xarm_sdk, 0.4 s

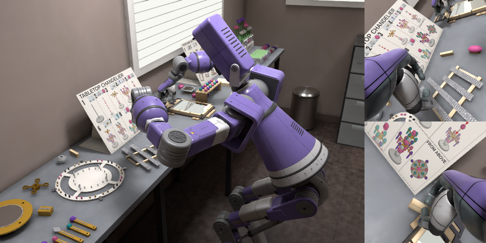R 585 -192 78, -14 -4 -99, 92 37 -15, 2, tips 18 34 106, 18 57 109, 7 45 65, -11 42 57. L 467 232 151, 4 -2 -100, -70 71 -4, 11, tips 18 -29 107, 18 -66 108, 6 -44 74, -10 -41 66. Base. Camera -281 1309 827, 41 -79 -45, -89 -45 -3
right.set_servo_cartesian([584.9, -191.7, 77.7, -171.5, -0.7, 111.9])
right.set_gripper_position(19)
right.move_thumb(17.7, 33.9, 106.1)
right.move_index(18.3, 57.1, 108.5)
right.move_middle(6.7, 45.0, 64.5)
right.move_ring(-10.6, 42.4, 57.4)
left.set_servo_cartesian([467.0, 231.6, 150.7, -177.5, 0.9, -135.3])
left.set_gripper_position(96)
left.move_thumb(17.6, -28.7, 106.8)
left.move_index(17.9, -65.6, 108.3)
left.move_middle(5.9, -43.6, 73.9)
left.move_ring(-9.8, -40.7, 65.7)
base.move(0.0, 0.0, 0.0)

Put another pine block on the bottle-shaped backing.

right.set_servo_cartesian([611.7, -269.6, 59.4, -167.7, 2.0, 89.9])
right.set_gripper_position(4)
right.move_thumb(17.7, 36.5, 104.1)
right.move_index(19.3, 52.1, 105.7)
right.move_middle(6.7, 45.1, 64.6)
right.move_ring(-10.7, 42.4, 57.3)
left.set_servo_cartesian([467.0, 231.6, 150.9, -177.6, 0.9, -135.3])
left.set_gripper_position(97)
left.move_thumb(17.6, -28.8, 106.7)
left.move_index(17.9, -65.5, 108.2)
left.move_middle(5.8, -43.8, 73.2)
left.move_ring(-9.8, -40.7, 65.8)
